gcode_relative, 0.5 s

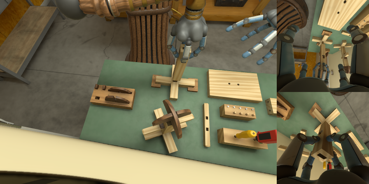R 578 144 285, 15 0 -99, 17 99 3, 38, tips 0 -26 178, 29 0 178, 0 31 178, -28 1 178. L 532 443 268, 10 -57 -82, 60 69 -41, 195, tips 0 110 179, 110 0 179, 0 -110 179, -110 0 179. Base. Camera 990 -24 802, -41 -7 -91, 1 100 -8

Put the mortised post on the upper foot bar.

T1 G91 G1 X-0.5 Y0.1 Z-4.8 A0.0 B0.0 C-0.5 S22.9
